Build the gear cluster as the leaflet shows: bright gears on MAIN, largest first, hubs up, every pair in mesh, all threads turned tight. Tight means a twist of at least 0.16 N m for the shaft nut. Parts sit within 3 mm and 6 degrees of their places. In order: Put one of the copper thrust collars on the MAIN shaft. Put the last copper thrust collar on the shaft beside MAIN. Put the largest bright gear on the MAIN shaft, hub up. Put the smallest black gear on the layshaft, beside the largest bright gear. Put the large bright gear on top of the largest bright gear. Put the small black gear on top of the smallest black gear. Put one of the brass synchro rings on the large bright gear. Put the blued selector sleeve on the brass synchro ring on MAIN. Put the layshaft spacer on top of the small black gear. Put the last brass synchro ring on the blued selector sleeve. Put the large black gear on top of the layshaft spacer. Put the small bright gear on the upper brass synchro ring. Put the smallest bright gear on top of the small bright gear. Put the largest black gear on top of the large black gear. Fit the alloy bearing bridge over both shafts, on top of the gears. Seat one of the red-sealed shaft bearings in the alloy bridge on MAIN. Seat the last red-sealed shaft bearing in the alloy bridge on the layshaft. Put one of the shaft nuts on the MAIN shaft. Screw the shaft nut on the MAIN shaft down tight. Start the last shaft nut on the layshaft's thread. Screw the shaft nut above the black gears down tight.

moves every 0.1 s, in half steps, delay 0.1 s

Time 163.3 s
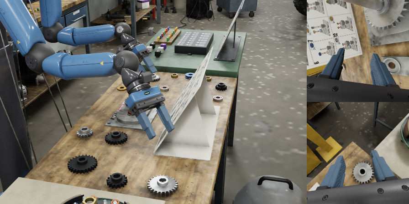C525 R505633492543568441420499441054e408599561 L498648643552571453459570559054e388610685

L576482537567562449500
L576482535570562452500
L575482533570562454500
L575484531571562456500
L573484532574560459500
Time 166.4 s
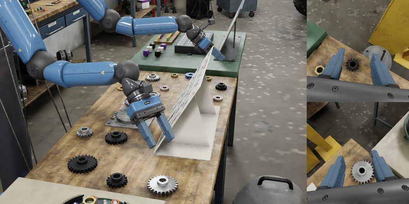C525 R506642492543568441420499441054e408605561 L575642676573568508511500401054e453597679

R498542501e500542500 L500542500e500542500
R498538501e500542500 L500540500e500542500
R498540501e500542500 L498540501e500542500
R500540500e500540500 L498538501e498542501
R500540500e500540500 L500538500e500540500
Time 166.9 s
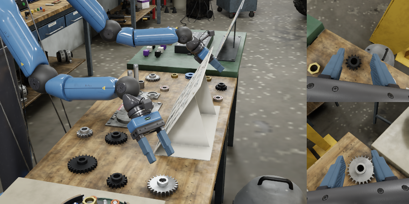C525 R505654493543568441420499441054e408617561 L575654676573568508511500401054e453609679

R500536500e500540500 L500538500e500540500
R500528500e500540500 L500528500e500542500
R500514500e500526500 L500514500e498528501
hold
hold
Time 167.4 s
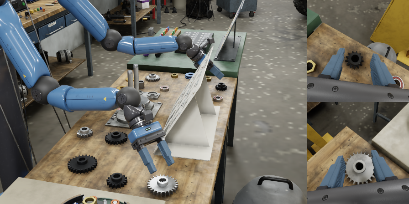C525 R506662492543568441420499441054e408627561 L575661676573568508511500401054e453619679

L498500501
hold
hold
L504508501
L509516502
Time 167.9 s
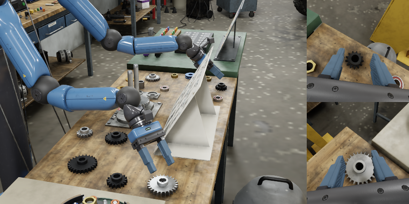C525 R506661492543568441420499441054e408627561 L575662676573568508511500401054e453619679

L514526505
L516536504
L513536503
L509528502
L504520501
